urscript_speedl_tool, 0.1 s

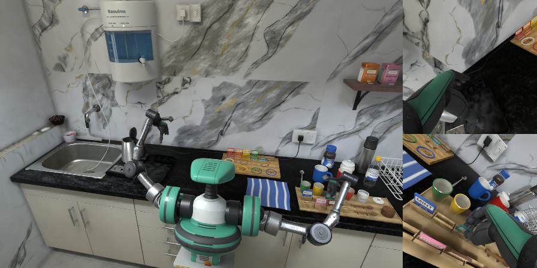R 742 936 1080, 0 100 0, 21 0 98, 2, tips 15 37 125, 24 55 126, 6 55 126, -10 40 66, -21 39 60. L -245 702 1363, 0 100 0, -20 0 -98, 96, tips 15 12 123, 21 -106 124, 4 -106 125, -13 -107 122, -28 -104 102. Base. Camera 1010, 0 45 89, 100 1 0

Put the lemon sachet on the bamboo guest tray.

speedl(in_tool([0.000, 0.000, 0.000, 0.00, 0.00, 0.00]), a=5) # right
rq_move(254) # right
set_thumb([0.010, 0.028, -0.011]) # right
set_index([0.001, -0.008, -0.012]) # right
set_middle([0.000, -0.009, -0.010]) # right
set_ring([0.000, 0.000, -0.026]) # right
set_little([0.010, 0.000, -0.020]) # right
speedl(in_tool([0.000, 0.000, 0.000, 0.00, 0.00, 0.00]), a=5) # left
rq_move(0) # left
set_thumb([0.000, 0.000, 0.000]) # left
set_index([0.000, 0.000, 0.000]) # left
set_middle([0.000, 0.000, 0.000]) # left
set_ring([0.000, 0.000, 0.000]) # left
set_little([0.000, 0.000, 0.000]) # left
set_base([0.000, 0.000, 0.00])
